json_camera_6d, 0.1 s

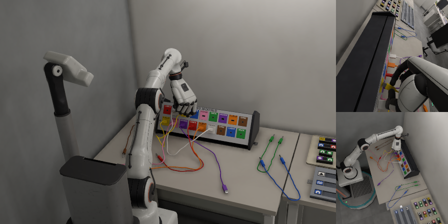R 69 12 2088, -21 78 59, 69 55 -47, 1, tips 23 50 155, 28 81 157, 9 64 89, -14 61 79, -31 59 72. Base. Camera 1178, -7 -87 -50
{"arm": {"position": [0.069, 0.012, 2.088], "rotation": [0.689, -0.314, 0.653, 0.694, 0.546, -0.470], "gripper": 0.001, "thumb": [0.023, 0.050, 0.155], "index": [0.028, 0.081, 0.157], "middle": [0.009, 0.064, 0.089], "ring": [-0.014, 0.061, 0.079], "little": [-0.031, 0.059, 0.072]}, "base": [0.000, 0.000, 0.000]}

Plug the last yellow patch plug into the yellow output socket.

{"arm": {"position": [0.070, 0.013, 2.088], "rotation": [0.688, -0.312, 0.655, 0.695, 0.544, -0.471], "gripper": 0.000, "thumb": [0.032, 0.068, 0.145], "index": [0.030, 0.064, 0.146], "middle": [0.009, 0.064, 0.089], "ring": [-0.015, 0.061, 0.079], "little": [-0.030, 0.059, 0.072]}, "base": [0.000, 0.000, 0.000]}
